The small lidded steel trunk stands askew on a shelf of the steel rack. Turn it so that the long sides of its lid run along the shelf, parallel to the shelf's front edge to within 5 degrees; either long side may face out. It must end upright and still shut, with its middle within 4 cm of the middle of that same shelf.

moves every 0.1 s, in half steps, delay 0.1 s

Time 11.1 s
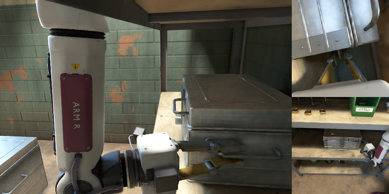C517 R539555333598499517499400499032

R458502491500502503514
R431502486
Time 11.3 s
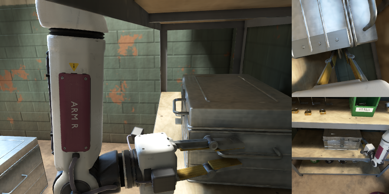C517 R536555332599500517500400499045

R408502482500500500516
R390500481
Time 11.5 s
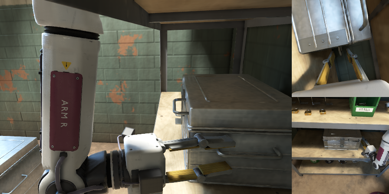C517 R531555331599501517501400499050

R383500479500500500514
R384500480498500507500
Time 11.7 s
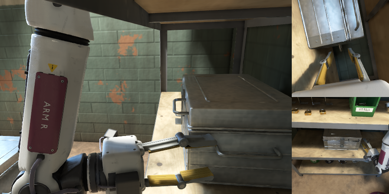C517 R519555329599501517501400500072

R393498481498502513512
R406496482497502520500
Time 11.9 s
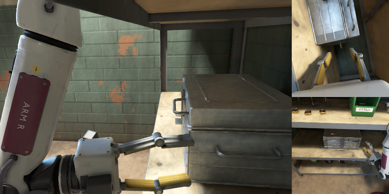C517 R512555328599504517504400500077

R425496486497500520500
R455496490
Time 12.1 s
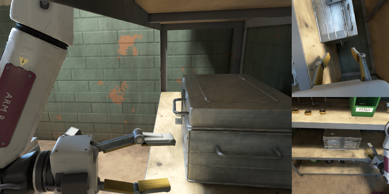C517 R503555327598510516510401501084

R480498497
hold
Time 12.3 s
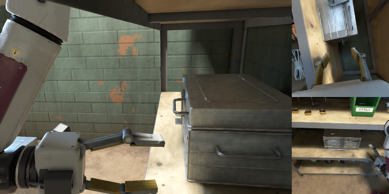C517 R499554326598514517514401502084

hold
hold
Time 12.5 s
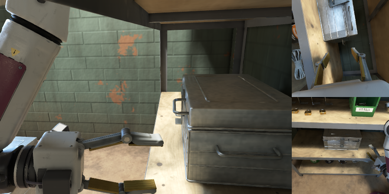C517 R499554326598514517514401501084

hold
hold
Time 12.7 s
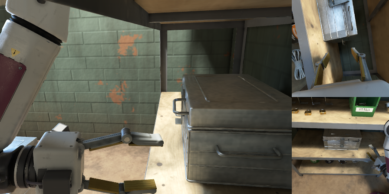C517 R499554326598514517514401501084

hold
hold
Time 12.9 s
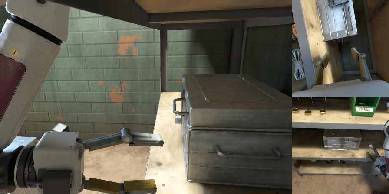C517 R499554326598514517514401501084

hold
hold
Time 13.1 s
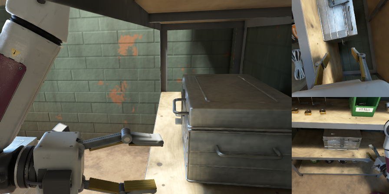C517 R499554326598514517514401501084

hold
hold
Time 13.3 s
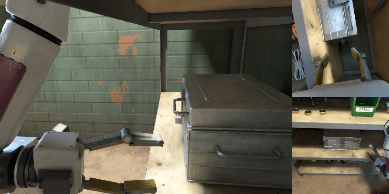C517 R499554326598514517514401501084

done
